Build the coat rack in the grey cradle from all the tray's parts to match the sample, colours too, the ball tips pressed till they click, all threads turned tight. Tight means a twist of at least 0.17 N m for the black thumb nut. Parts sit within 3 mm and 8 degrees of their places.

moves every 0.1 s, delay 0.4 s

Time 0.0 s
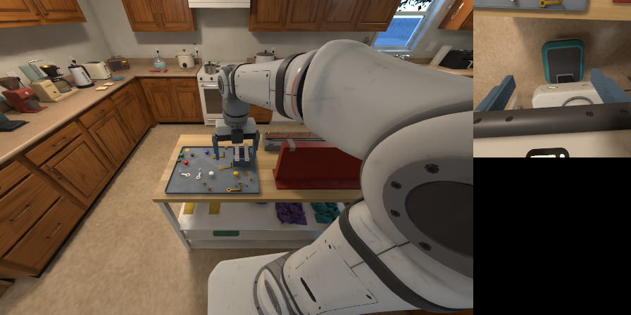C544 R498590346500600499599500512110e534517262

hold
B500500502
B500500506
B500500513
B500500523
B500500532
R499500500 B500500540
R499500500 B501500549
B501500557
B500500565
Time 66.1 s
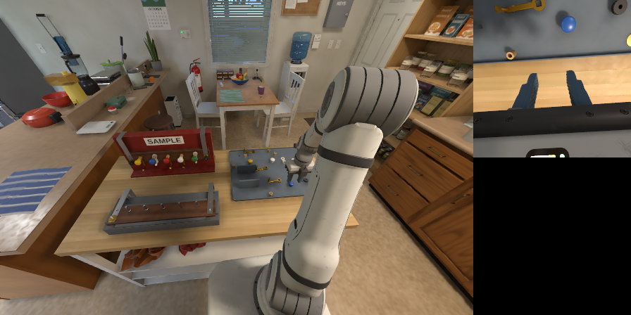C544 R571652369499600500599501511041e546527308

R553524512
R537517508
R521509505
R509503503
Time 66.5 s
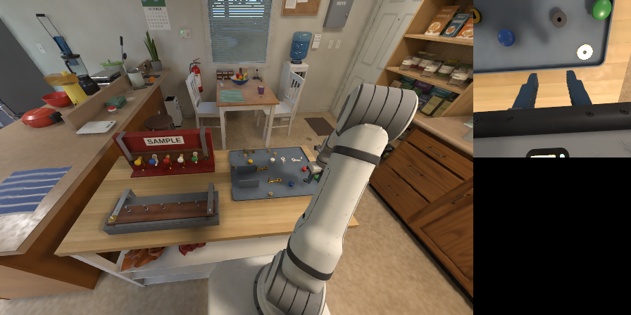C544 R599661375499600500599501511041e562536318

R503501502500500499500
R500500501
hold
R500502500
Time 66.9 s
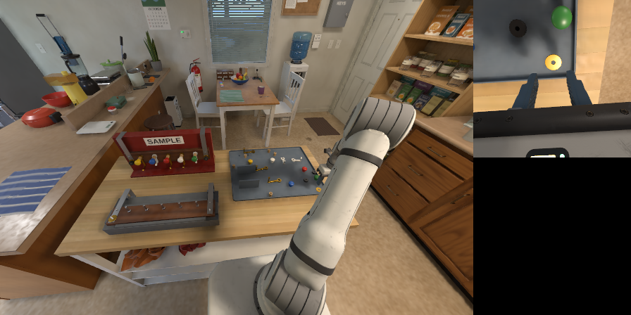C544 R612667377499600500599501511041e572545323

R500507501
R499515502
R499523501
R500526500
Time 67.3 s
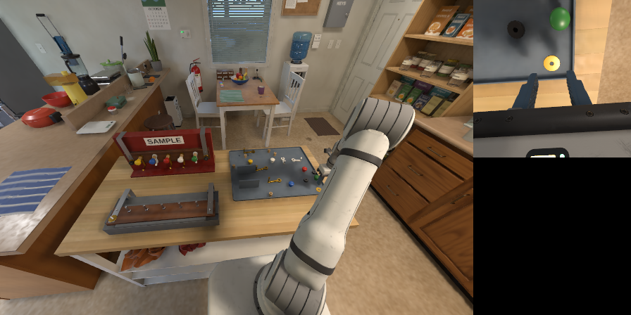C544 R612668378500600500599500511041e572545323

R500526500
R500520500
R500513500
R500506500
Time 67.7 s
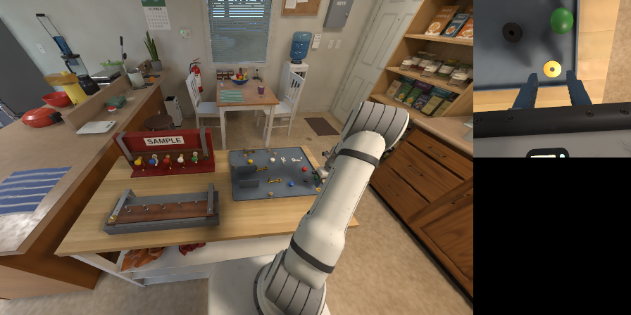C544 R612673378500600500599500511041e574548326

R500502500
hold
hold
R500502500500500500495
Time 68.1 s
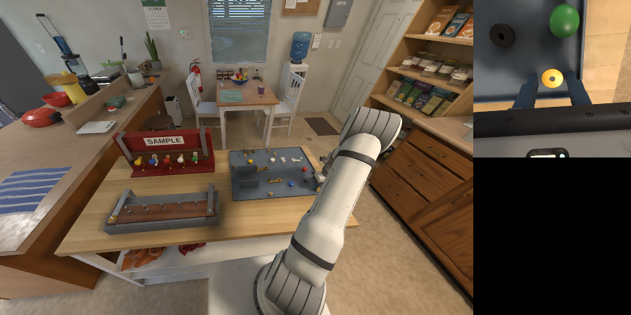C544 R612682378500600500599500511041e576553329

hold
R500502500500500500495
hold
R500502500500500500495
hold
R500502500500500500495
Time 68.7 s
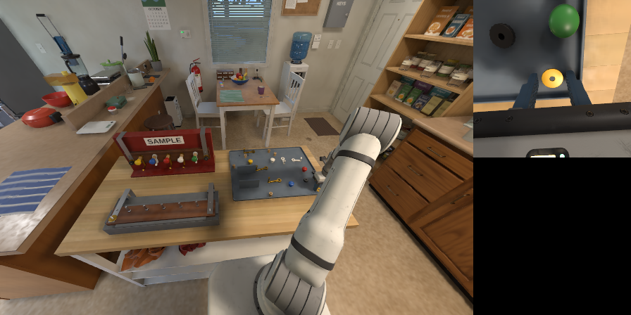C544 R612682378500600500599500511036e577553330

hold
R500502500500500500495
R500502500500500500504
hold
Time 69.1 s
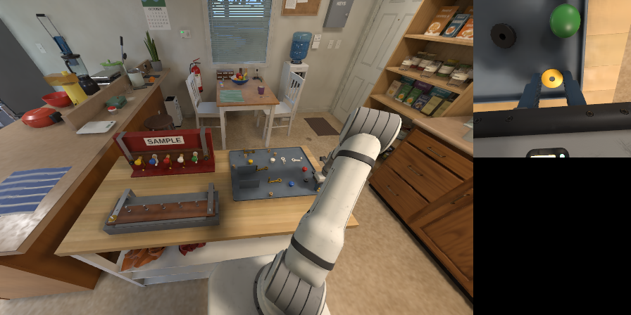C544 R612682378500600499599500511031e577553330

hold
R500496500
R499489500
R495475498
R488464496
R473456492
R456455488
R442462484
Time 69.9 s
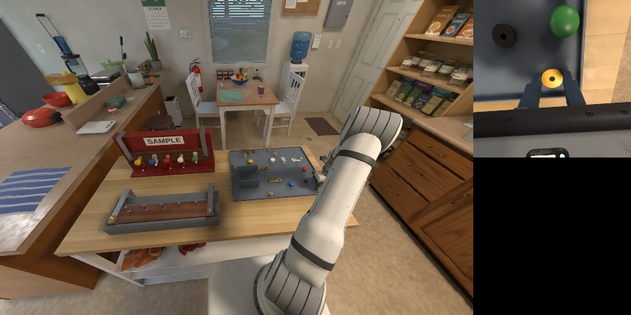C544 R612680378500600499599500511031e576552328

R435473482
R432486481
R431495480
R430499480
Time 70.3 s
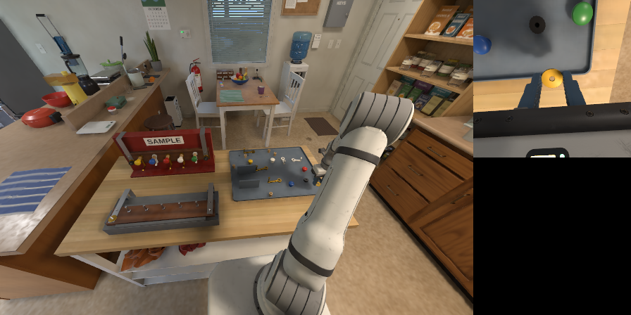C544 R601664375500600500599500511031e565540320

R430500480
R429500481
R429501481500501501500
R430501480
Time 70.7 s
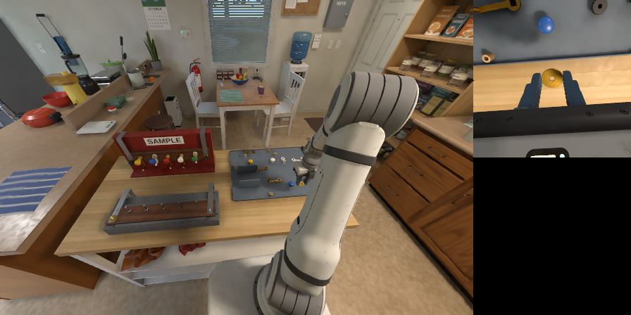C544 R574656368500600500599500511031e550529310

R430501480
R430500481
R429500481
R430500480
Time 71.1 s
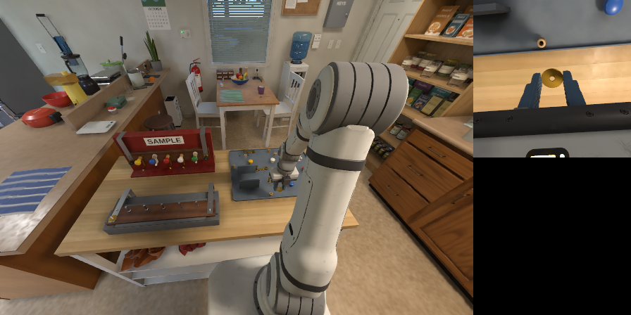C544 R545656360501600500599499510031e537524304

R430500480
R429501481
R430501481
R434502482
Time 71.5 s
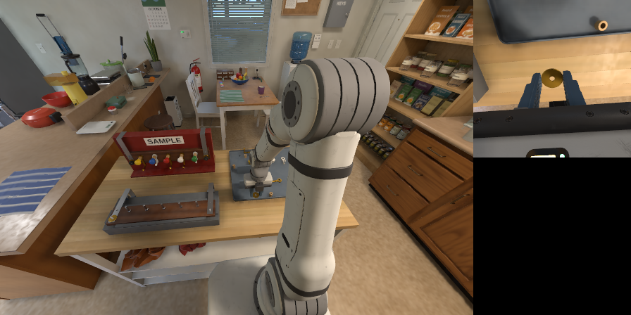C544 R521656353501600500600499510031e526522298

R440502483
R455502488
R471502493
R486501497
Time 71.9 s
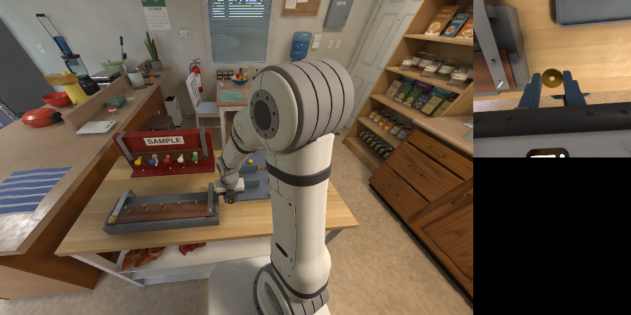C544 R492656345501600500600499510031e515523296

hold
hold
R500500500500501500500
hold
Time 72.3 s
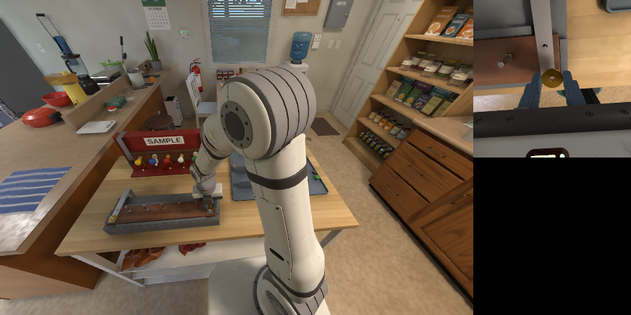C544 R471657339501600500599499510031e507524296

R500500500
hold
R501504501
R501507501
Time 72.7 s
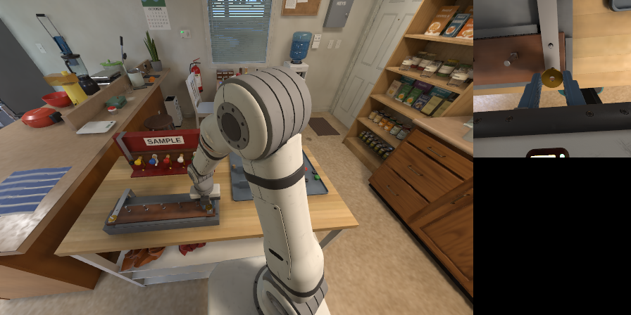C544 R469657338500600500600500510031e506525296

R500510500
R500510500
R500510499
R500510500
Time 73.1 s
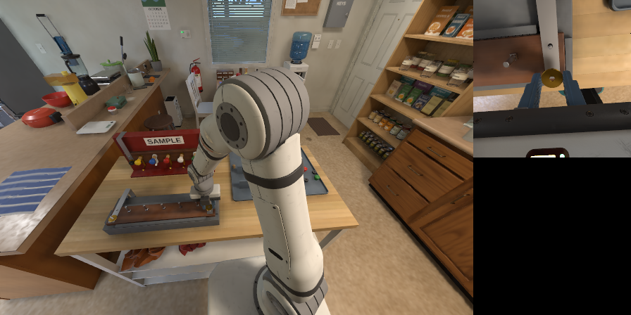C544 R469658338500600500600500509031e505525296

R500510500
R500508500
R500504500
hold
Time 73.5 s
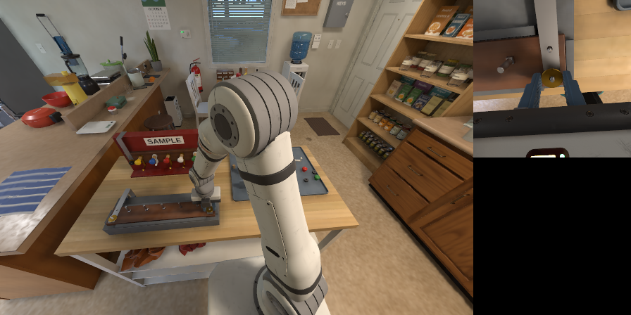C544 R469662338500600500600500509031e503527299

hold
R500502500500500500510
hold
hold
hold
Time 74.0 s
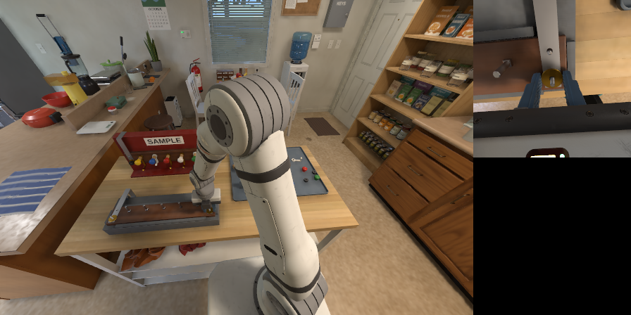C544 R469665339500600500600500509031e501528301

R500497500
R500493500
R501487500
R503481501
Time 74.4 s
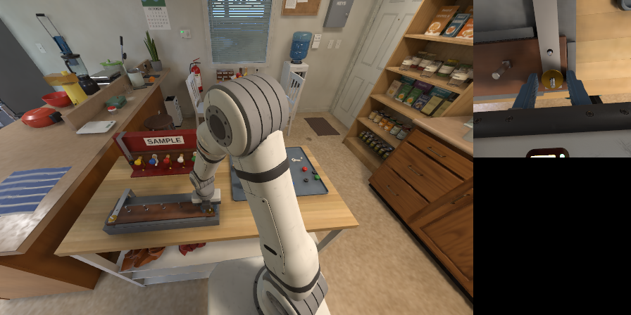C544 R469665338501600500600499509041e501528301

R510480504
R521485509
R537493516
R551498522
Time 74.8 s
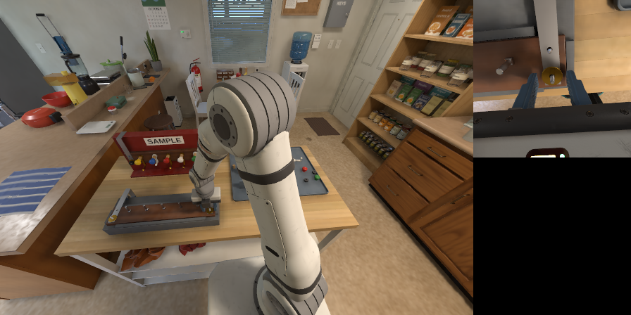C544 R469662338501600500600500509041e503527299

R560499526500499500500
R564499527
R566500528
R566501528
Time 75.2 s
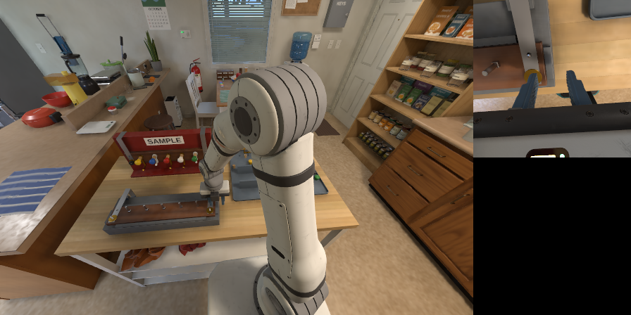C544 R478657342500600500600500509041e510524297

R565501528
R565500528
R566500528
R566500528
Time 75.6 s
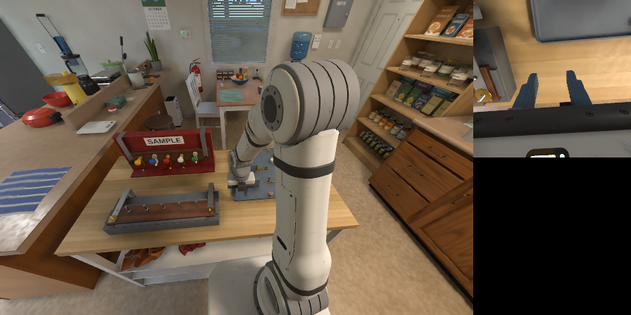C544 R506656354499600499600501510041e520523300

R566500528
R565500528
R565501529500499499500
R566503529
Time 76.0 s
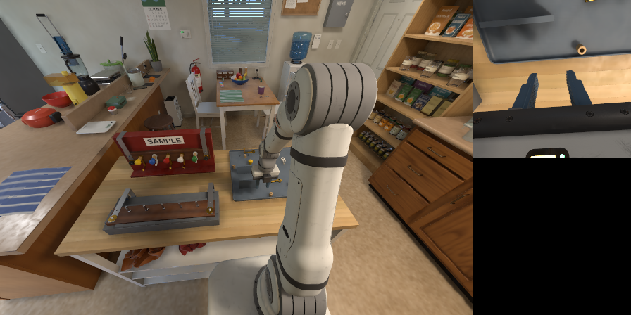C544 R533656365499600499600501510041e531525306

R566508529
R566514528
R563519527
R558522525
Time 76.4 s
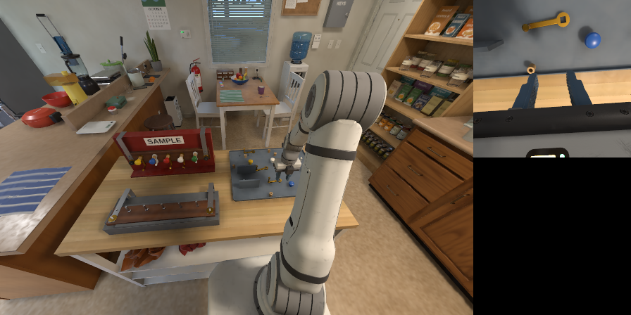C544 R559656377499600499599501511041e542530314

R547520521
R532514514
R517508508
R507503503
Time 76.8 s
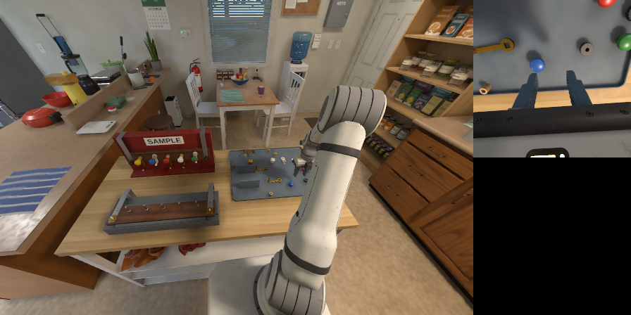C544 R582661387499600499599501511041e556539325

R502501501
hold
hold
R502506500
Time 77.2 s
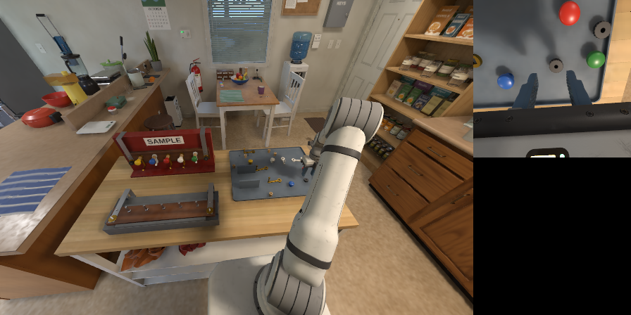C544 R597668393499600499599501511041e565548331

R503513500
R503523500
R501529500
R500526500
R500516500
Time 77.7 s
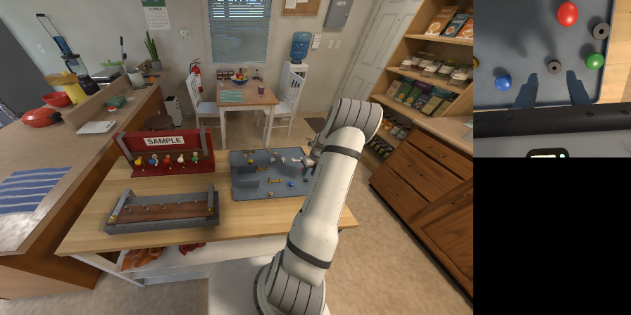C544 R598669393500600499599501511041e565549332

R500506500
hold
R500500500
hold
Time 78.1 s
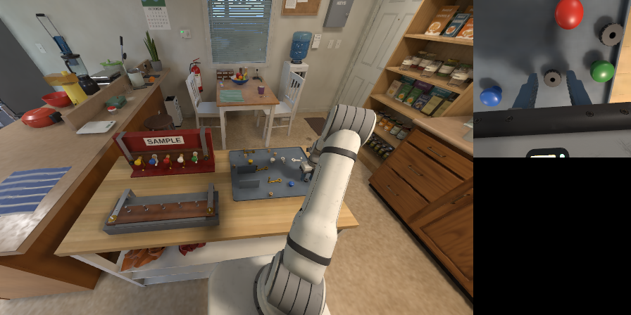C544 R598679393499600499599501511041e568554336

R500500500500500500495
hold
R500500500500500500495
R500499500500500500495
hold
R500500500500500500495
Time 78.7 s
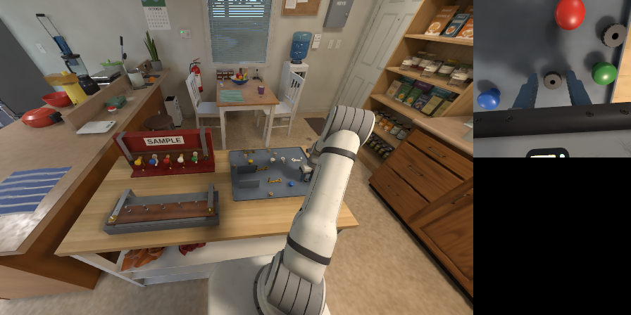C544 R598680393500600499599501511041e568555336

hold
R500500499500500500495
hold
hold
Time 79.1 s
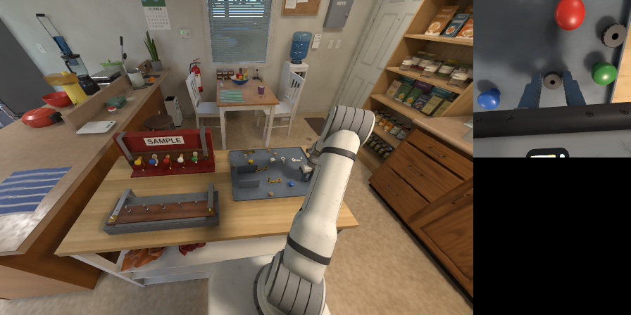C544 R598680393500600499599501511031e568555336

R500499500500500500495
R499494500500499500495
R495487499500497500504
R483475495500492500500
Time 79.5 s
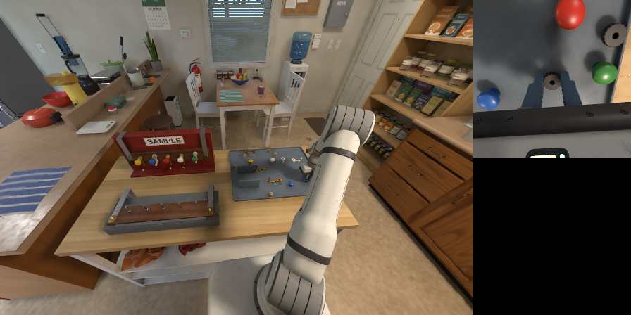C544 R598680393500600499599501511024e568555336

R470464491500486500500
R456456488500479500500
R446454485500474500500
R439458483500470500500
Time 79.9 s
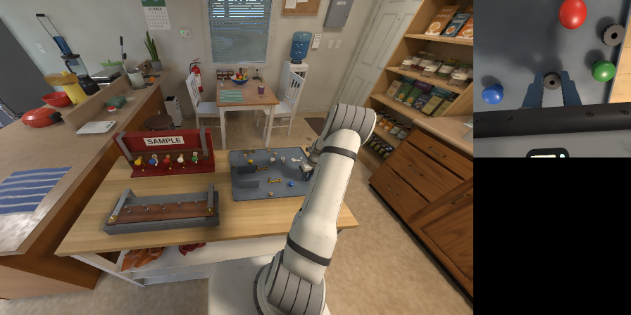C544 R597678393500600499599501513024e567554335

R436465482500468500500
R433476481499467500500
R431486481499466501500
R429494480499466501500
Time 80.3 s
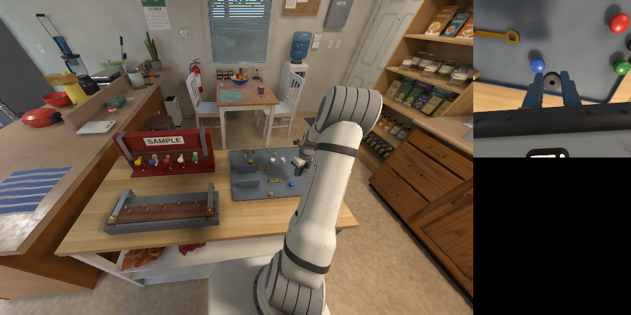C544 R578659388500600500590500544024e555540326

R429498480500466501500
R430500480500466501500
R430500481500465501500
R429500481499465500500
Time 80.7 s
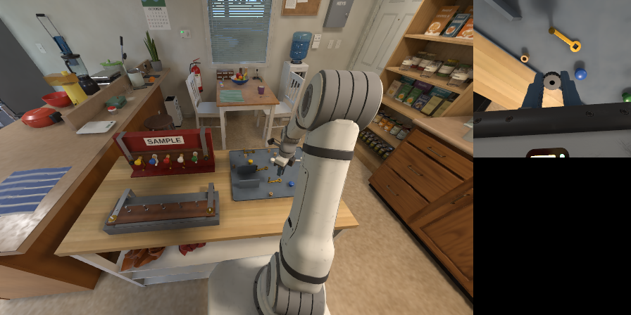C544 R554651381501600500565500576024e540529314

R429501481499465500500
R429501480500466501500
R430500480500466501500
R429500481500465501500
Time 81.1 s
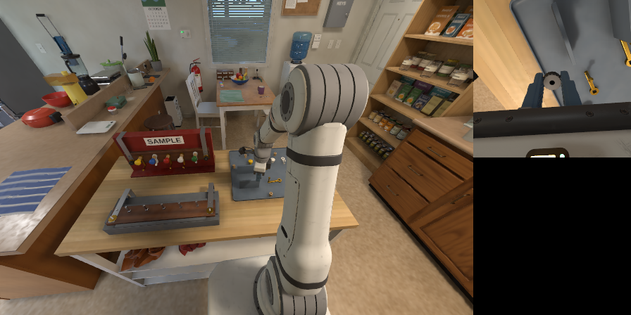C544 R525650373500600500521500598024e529526307

R429500481499465501500
R429501481499466501500
R429501481500466501500
R429501481500465501500
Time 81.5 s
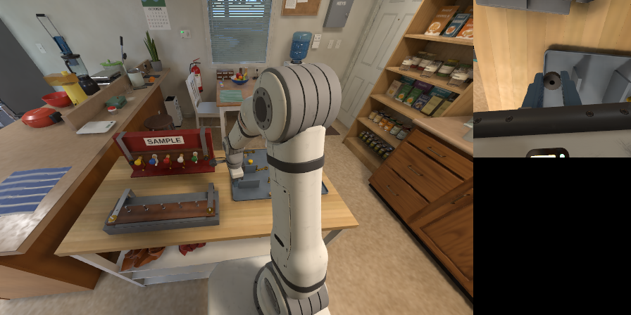C544 R493650364501600500467500594024e518525304

R429500481500465500500
R429500481500466500500
R428501481499466501500
R428501481499465501500
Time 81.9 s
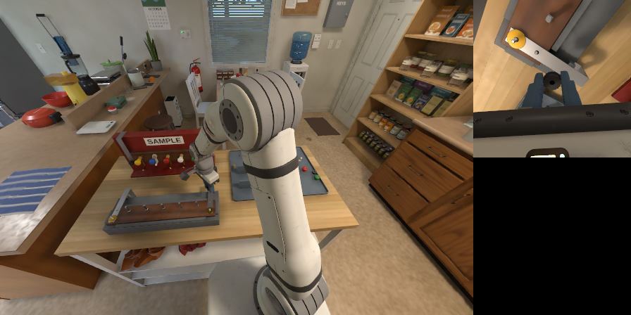C544 R464650356501600500426501567024e506527303

R429501481500465501500
R429501480500466501500
R429501480500466501500
R429501481500466500500
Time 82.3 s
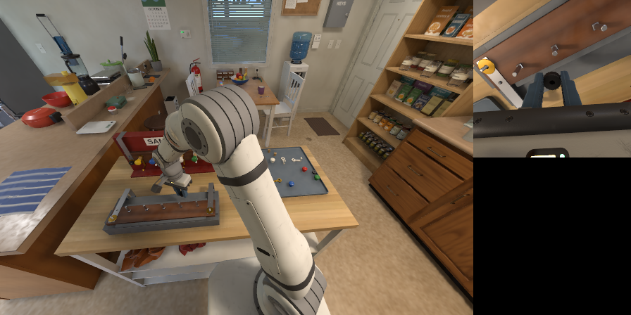C544 R439650349501600500405501530024e492532302

R428501481500465500500
R428503481500465501500
R431506482499466501500
R439510484499470501500
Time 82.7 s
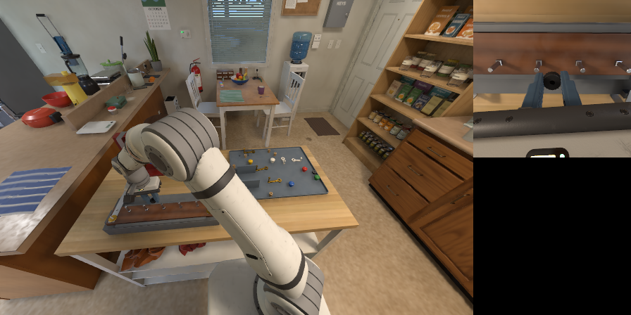C544 R410650341501600500402501481024e476541300

R449512486500476501500
R466511491500484501500
R482508495500491500500
R493504499
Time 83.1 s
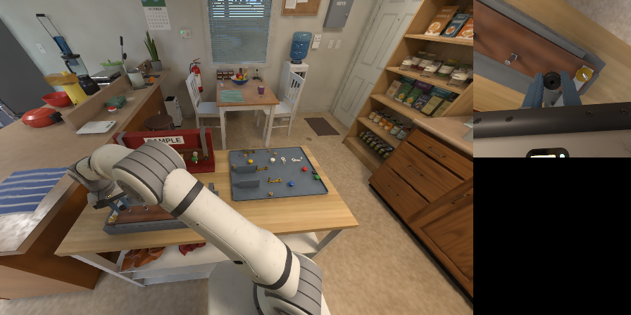C544 R382651334501600500422501437024e459556299

hold
hold
hold
R501503500
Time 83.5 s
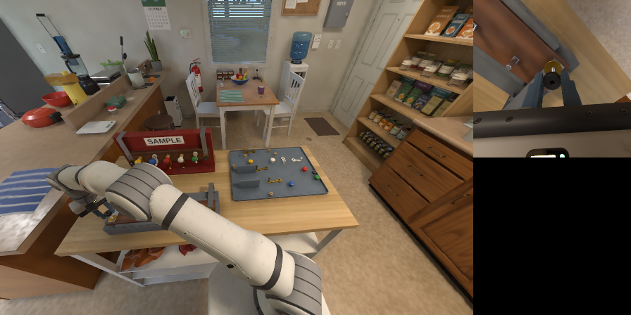C544 R366656329501600500442500419024e449570298

R501507500
R500509500
R500509500
R500508500
R500508500
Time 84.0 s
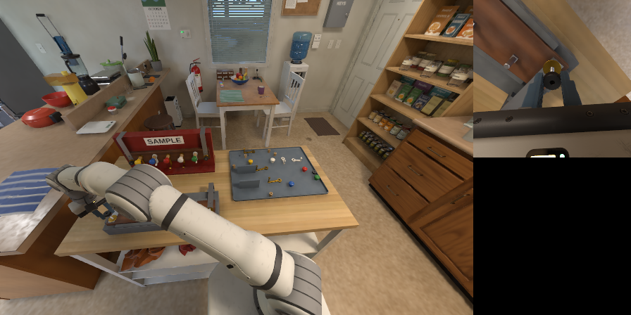C544 R366656329501600500441500419024e448571298

R500507500
R500506500
hold
hold
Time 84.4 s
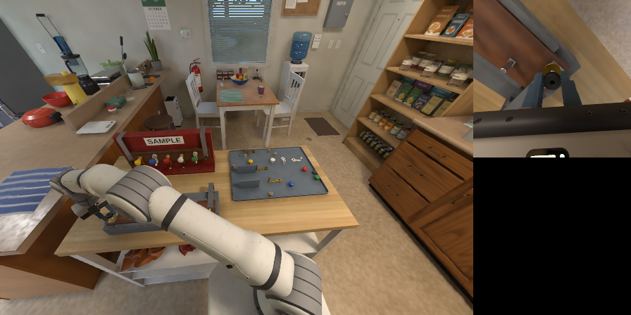C544 R366660329501600500441500419024e448572298

R500501500500524501500
R500502500500549501500
R499502500500561500500
R499502500500562500500
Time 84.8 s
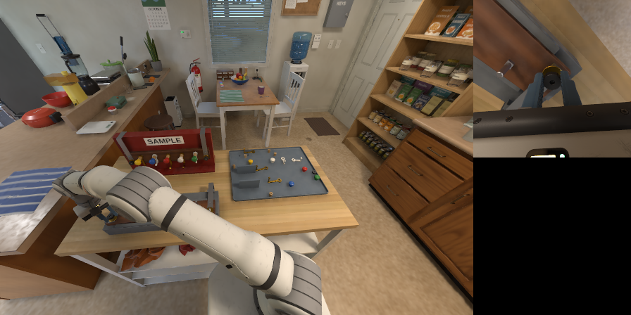C544 R366662329501600500441500419024e447573298

R500502500500562500500
R500502500500562500500
R500502500500563500500
R500502500500563500500
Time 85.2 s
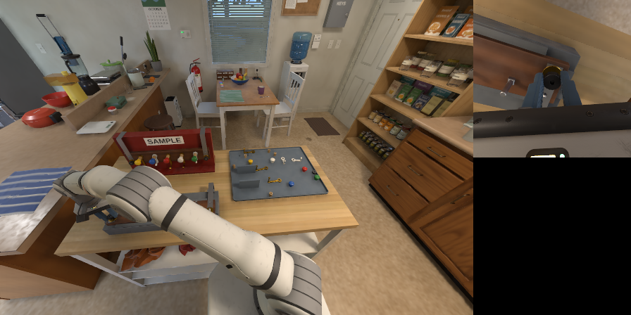C544 R366662329500600500413500451024e447573298

R500502500499562500500
R500502500499562500500
R500502500500562500500
R500502500500563500500
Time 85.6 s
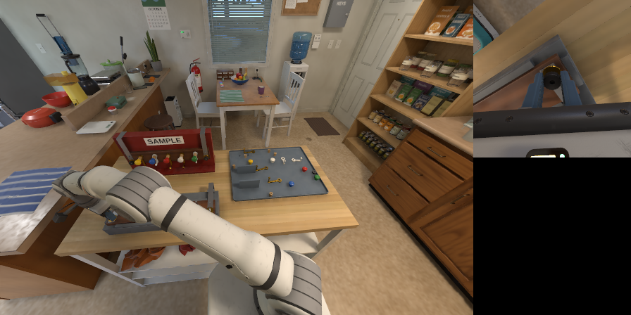C544 R365662329500600500412500547024e447573298

R501502500500563500500
R501502500500562500500
R501502500500562500500
R501502500500562500500
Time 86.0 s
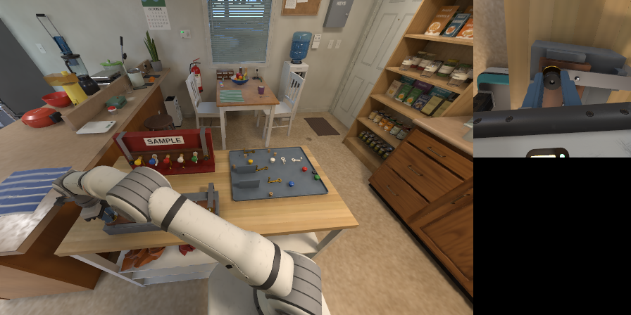C544 R365662330500600500470500595024e447573298

R501502500499562500500
R501502500499562500500
R501502499500563500500
R501502499500563500500
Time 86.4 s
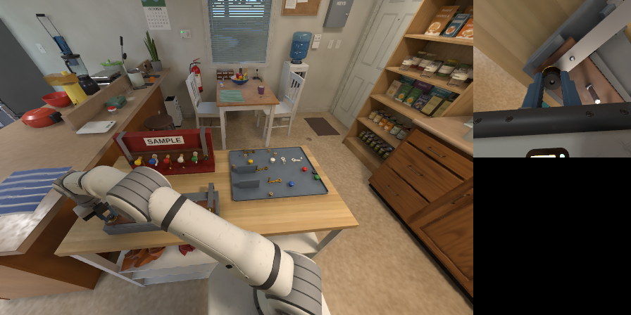C544 R365662330500600500555500584024e447573298

R501502499500562500500
R500502499500562500500
R500502499500562500500
R500502499500563501500
